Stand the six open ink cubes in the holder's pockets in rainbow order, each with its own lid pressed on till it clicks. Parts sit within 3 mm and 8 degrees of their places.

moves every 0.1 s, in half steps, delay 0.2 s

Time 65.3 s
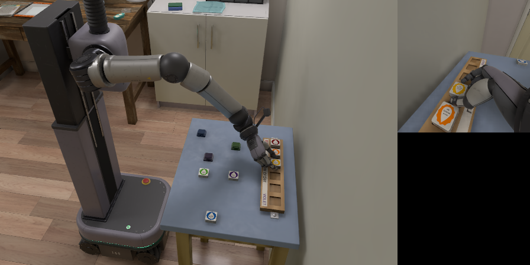C541 R564708452573568488483500401025t512513605i512566606m505536562r492534555e482629473

R492472500i500499500
R470464498
R441462497t500501500
R410470494500500503500
R386480489e468422484
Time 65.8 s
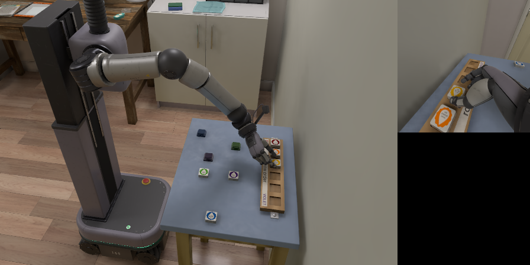C541 R558702452573568488484500401025t512513605i512565606m505536562r492534555e480622471

R371490489
R364496488
R363498489
R363500489
R364502488
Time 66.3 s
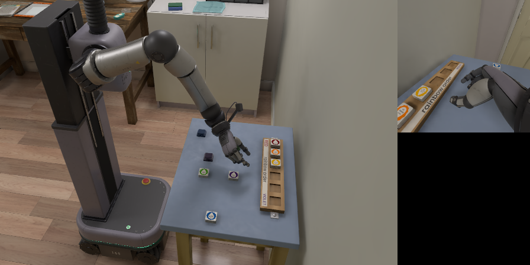C541 R531701449572569488484500401024t512514605i512565606m505536562r492534555e473607467

R369504489500502503500
R383516489
R402526492
R434536495
R463536497
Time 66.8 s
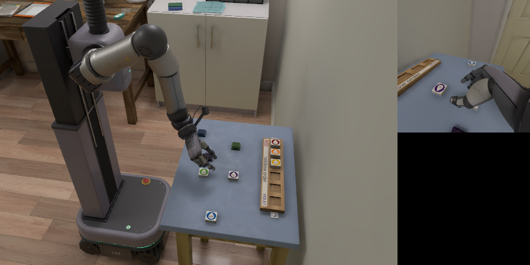C541 R506704446571569488483500402024t512514605i512565606m505536562r492534555e468603462

R486526500
R496514501
hold
hold
R500498503
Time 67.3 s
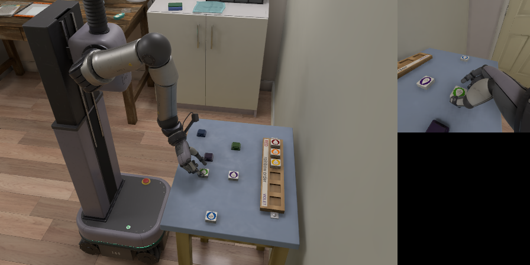C541 R503708446571570487483500402024t512514605i512565606m505536562r492534555e471608460

hold
R500502503
R499510501
R499518501501500501500
R500522500
R500518503
R500510503
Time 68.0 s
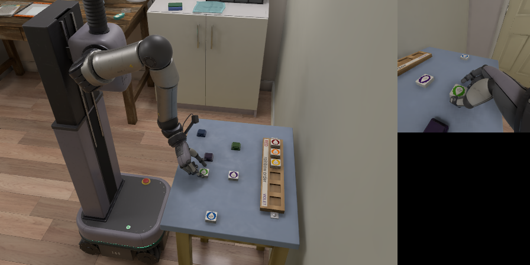C541 R503711446570570488483500402024t512514605i512565606m505536562r492534555e472610460

hold
hold
Rt500504500i500496500
Rt501508499i501491499
Rt502520496i503479495m500500498r500500498
Rt500501500i500499500m500501500r500500501
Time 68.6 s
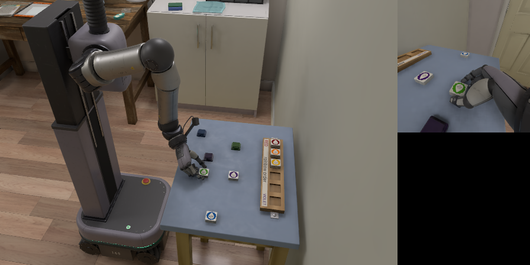C541 R503712446570570488483500402022t512515605i512563606m505536562r492534555e473612460

Rm500500501
Ri499502500m500500501
R499496501
R500484503
R503470506
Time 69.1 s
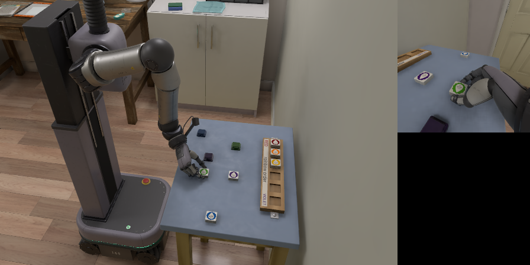C541 R503712446570570488483500402019t513517605i513562606m506536562r492534556e472612460

R517456523
R536452545
R559460574
R577474595t500501499
R586488607i500499499
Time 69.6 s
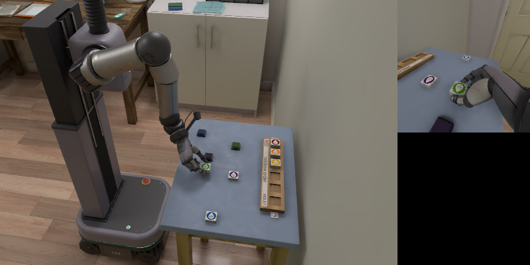C541 R506706450570570488483500402019t513517605i513562605m506536562r492534556e471605464

R588496609
R581502602
R573508591t500505500i500496500r500500499
R553514568t501514498i502487498m500500498r500500498
R535520544t502523494i503477494m500500497
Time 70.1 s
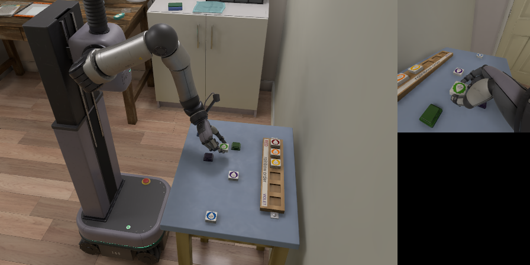C541 R526704473570570488482500402019t513518604i512561605m506536562r492534556e476609477

R515516521t502523493i503477493r500500498
Rt501516496i502484496m500500497r500500498
Rt501511498i502490498m500500497r500500498
Rt500507499i501493499r500500498
Rt500505499i500495499m500500497r500500498
